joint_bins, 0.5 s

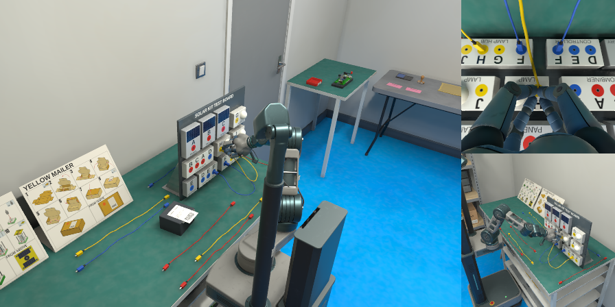R joints 96 -43 24 103 -44 9 -75, 522 -427 196, 83 3 -55, 37 72 59, 11, tips 0 -14 158, 10 0 157, 0 16 158, -16 0 158. Torso joints 585. Base. Camera -442 914 1214, 49 -69 -53, -80 -60 4

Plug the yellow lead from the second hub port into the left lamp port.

128 128 128 128 128 128 128 47 128 117 127 135 128 128 128 135 127 121 128 127 128 128 128 128
